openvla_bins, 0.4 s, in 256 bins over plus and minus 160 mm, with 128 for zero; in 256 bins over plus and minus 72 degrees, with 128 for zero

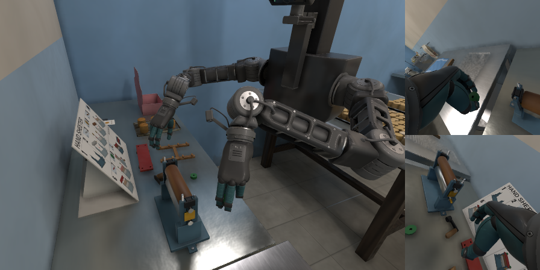R -157 25 869, -13 87 48, -46 37 -80, 70, tips 14 4 124, 24 89 125, 6 90 125, -10 40 66. L 54 148 516, -3 88 48, 21 -46 86, 19, tips 15 -30 124, 24 -65 125, 6 -64 125, -10 -43 55. Base. Camera 588, 3 -88 -48

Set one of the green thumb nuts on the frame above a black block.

97 133 164 125 153 139 186 128 128 128 128 128 128 128 128 128 128 128 128 128 128 128 128 128 128 11 128 128 128 128 128 128 128 128 128 128 128 128 128 128 128
